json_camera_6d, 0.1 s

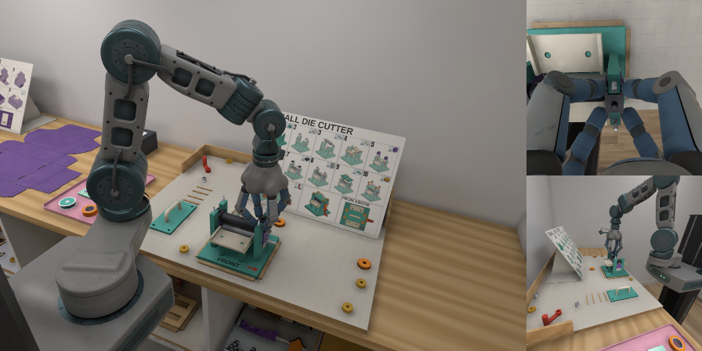R -1 105 906, -4 86 51, 36 49 -79, 33, tips 0 -26 157, 25 0 157, 0 26 157, -25 0 157. Base. Camera 711, 5 -85 -52
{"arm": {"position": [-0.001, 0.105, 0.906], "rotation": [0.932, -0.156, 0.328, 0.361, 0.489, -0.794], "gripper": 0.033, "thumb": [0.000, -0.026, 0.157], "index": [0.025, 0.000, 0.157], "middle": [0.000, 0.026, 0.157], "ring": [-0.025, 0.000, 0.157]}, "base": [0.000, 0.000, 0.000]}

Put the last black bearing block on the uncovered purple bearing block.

{"arm": {"position": [-0.002, 0.115, 0.912], "rotation": [0.932, -0.156, 0.328, 0.361, 0.489, -0.794], "gripper": 0.018, "thumb": [0.000, -0.021, 0.155], "index": [0.017, 0.000, 0.154], "middle": [0.000, 0.017, 0.153], "ring": [-0.017, 0.000, 0.154]}, "base": [0.000, 0.000, 0.000]}
